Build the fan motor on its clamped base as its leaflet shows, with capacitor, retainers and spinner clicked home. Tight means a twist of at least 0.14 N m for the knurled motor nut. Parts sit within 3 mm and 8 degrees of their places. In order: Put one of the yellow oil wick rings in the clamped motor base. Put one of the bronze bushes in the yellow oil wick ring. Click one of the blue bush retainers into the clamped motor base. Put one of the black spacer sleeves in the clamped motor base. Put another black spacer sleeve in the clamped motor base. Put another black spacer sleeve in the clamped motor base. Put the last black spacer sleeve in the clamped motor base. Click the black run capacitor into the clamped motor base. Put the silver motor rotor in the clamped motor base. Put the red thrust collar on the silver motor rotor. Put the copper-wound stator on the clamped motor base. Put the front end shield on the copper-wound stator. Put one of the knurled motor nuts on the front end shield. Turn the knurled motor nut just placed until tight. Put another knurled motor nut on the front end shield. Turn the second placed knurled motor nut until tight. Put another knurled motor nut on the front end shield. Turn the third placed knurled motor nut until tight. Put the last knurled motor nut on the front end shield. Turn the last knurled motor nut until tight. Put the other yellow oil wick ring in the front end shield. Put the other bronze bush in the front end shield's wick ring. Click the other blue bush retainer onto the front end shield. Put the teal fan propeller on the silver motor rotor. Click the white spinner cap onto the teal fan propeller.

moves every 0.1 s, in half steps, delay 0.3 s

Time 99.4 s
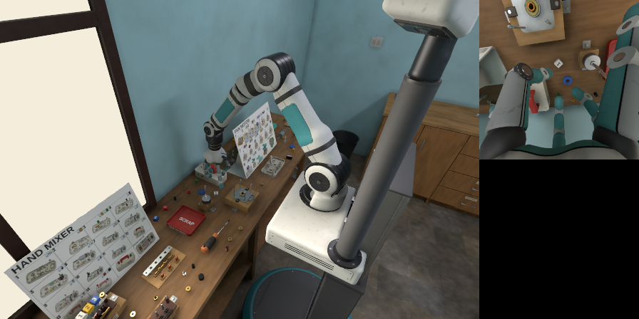C536 R473697491500600500401500510047t500468647i613463629m518526647r481525647l387463629e528560447

R454516512499572502500
R461524510499572502500
R470534509501568503500
R479542505502560501500
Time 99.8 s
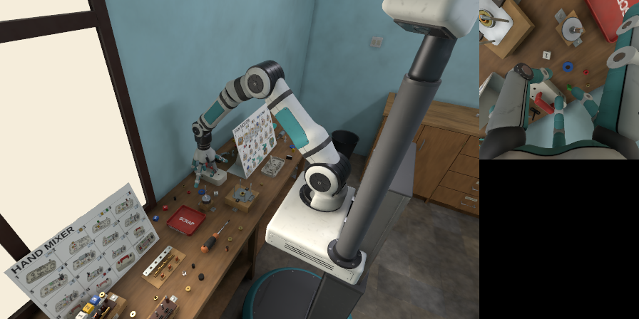C536 R461699494501600500421500562047t500469647i613463629m518526647r481525646l387463629e521566449

R489542502500548500500
R495536502499534502500
R500520500501518503500
hold
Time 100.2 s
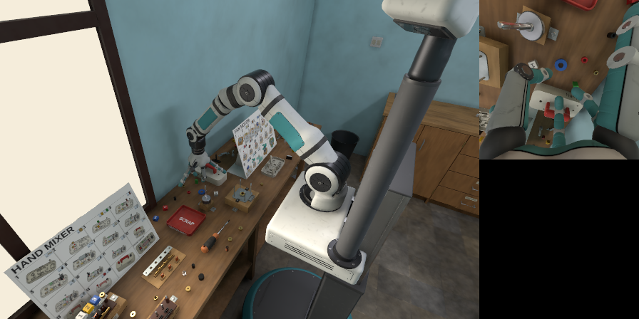C536 R454708496501600500460500592047t500469647i613463629m518526647r481525646l387463629e515575452

hold
hold
R503520503500504500500
R502542505500508500500
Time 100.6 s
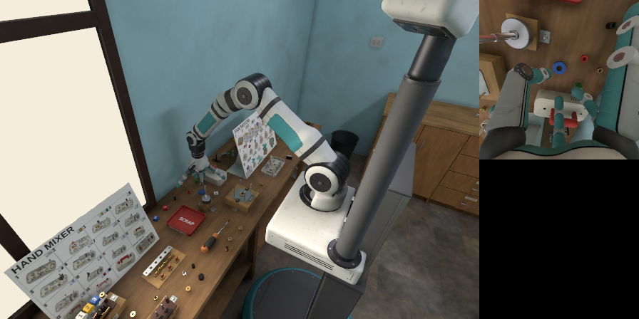C536 R454712496500600500471500596047t500469647i613463629m518526647r481525646l387463629e513578453

R501554504500508500500
R501554503500508500500
R502546501
R503538499
